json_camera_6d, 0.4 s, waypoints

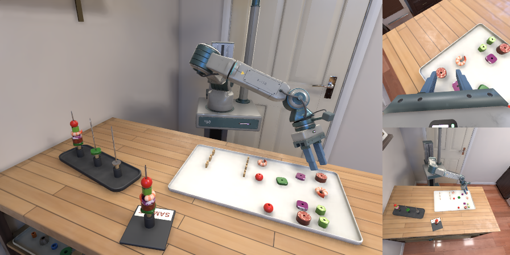R 418 120 723, 30 95 -7, -83 22 -52, 47. Camera 471, 3 -91 -42
{"arm": {"position": [0.418, 0.120, 0.723], "rotation": [0.479, -0.215, -0.851, -0.825, 0.219, -0.520], "gripper": 0.047}}

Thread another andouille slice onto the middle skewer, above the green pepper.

{"arm": {"position": [0.441, 0.122, 0.721], "rotation": [0.490, -0.228, -0.841, -0.814, 0.225, -0.535], "gripper": 0.047}}
